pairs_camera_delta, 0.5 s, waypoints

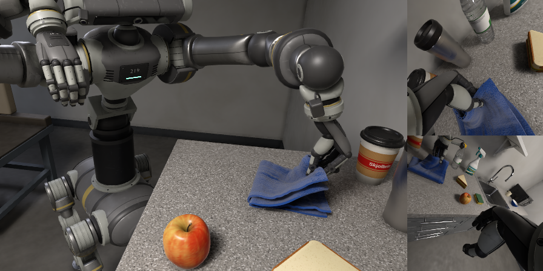R -245 -76 558, -4 90 44, 61 37 -70, 40, tips 13 13 104, 18 66 105, 3 66 105, -10 66 102, -23 68 92. L 216 72 573, -38 81 45, -91 -41 -3, 2, tips 13 -31 106, 18 -45 106, 7 -45 106, -10 -38 102, -23 -40 92. Camera 1300, 4 -90 -44

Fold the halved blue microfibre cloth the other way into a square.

R: position x=+0 y=+0 z=+0 grip=+1 thumb thumb_x=+0 thumb_y=+0 thumb_z=+0 index index_x=+0 index_y=+1 index_z=+0 middle middle_x=+0 middle_y=+0 middle_z=+0 ring ring_x=+0 ring_y=+0 ring_z=+0 little little_x=+0 little_y=+0 little_z=+0 | L: position x=+0 y=+1 z=+0 rotation rx=-0.1 ry=+0.0 rz=-0.1 grip=-2 thumb thumb_x=+4 thumb_y=-38 thumb_z=-22 index index_x=-2 index_y=+21 index_z=-10 middle middle_x=-3 middle_y=+12 middle_z=-7 ring ring_x=+0 ring_y=+1 ring_z=+1 little little_x=+0 little_y=+0 little_z=+0
